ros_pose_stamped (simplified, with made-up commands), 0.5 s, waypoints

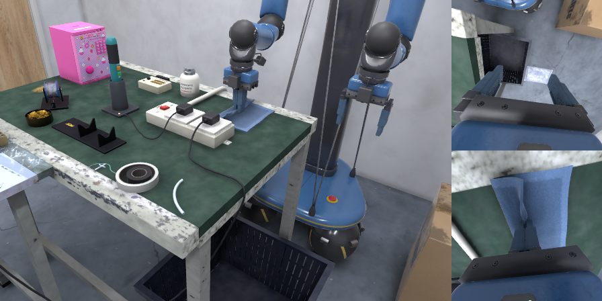R 478 -117 772, 0 0 -100, -1 100 0, 4. L 435 235 809, 0 0 -100, 0 100 0, 94. Camera 1307 390 1210, -71 -47 -52, -57 82 4
right_pose: {position: {x: 0.4784, y: -0.1166, z: 0.7719}, orientation: {x: -0.003, y: 1.000, z: 0.002, w: 0.000}}
right_gripper: {position: 0.0043}
left_pose: {position: {x: 0.4348, y: 0.2352, z: 0.8093}, orientation: {x: 0.000, y: -1.000, z: 0.000, w: 0.000}}
left_gripper: {position: 0.0940}

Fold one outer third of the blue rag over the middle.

right_pose: {position: {x: 0.4783, y: -0.1164, z: 0.7715}, orientation: {x: -0.003, y: 1.000, z: 0.002, w: 0.000}}
right_gripper: {position: 0.0303}
left_pose: {position: {x: 0.4348, y: 0.2351, z: 0.8092}, orientation: {x: 0.000, y: -1.000, z: 0.000, w: 0.000}}
